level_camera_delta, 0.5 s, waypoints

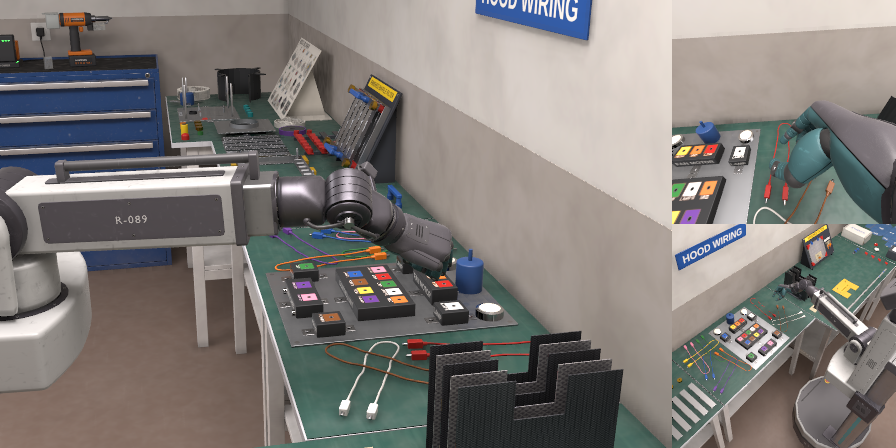R 149 502 1269, 10 77 64, 99 0 -15, 11, tips 15 26 122, 15 68 123, 6 36 87, -8 31 78, -18 32 70. Base. Camera 678, 0 33 95, 100 0 0

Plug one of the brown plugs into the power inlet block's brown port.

R520512487500558500501t500500500i500500500m500500500r499500499l501500500
